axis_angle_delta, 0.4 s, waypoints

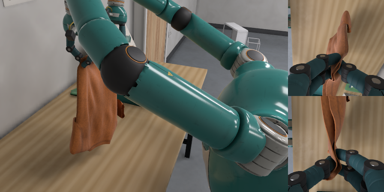R 534 -134 1219, 1 27 -96, 100 1 1, 0, tips 0 -6 146, 12 5 147, -12 1 147. L 527 83 1251, 4 -18 -98, 99 12 2, 0, tips 0 5 146, 12 -1 146, -12 -6 148. Base. Camera 157 741 1548, 24 -84 -48, -96 -29 3

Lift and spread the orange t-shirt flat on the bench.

right position: 0.0 -0.1 2.5; rotation: -0.99 0.13 -0.08 5.4; thumb: 0.0 3.2 -2.2; index: 0.0 -2.5 -1.5; middle: 0.0 -2.5 -1.6
left position: 0.4 0.2 -0.2; rotation: 0.15 0.08 -0.99 6.9; thumb: 0.0 -3.2 -2.3; index: 0.0 2.4 -1.5; middle: 0.0 2.8 -1.7
base: 0.0 0.0 0.0
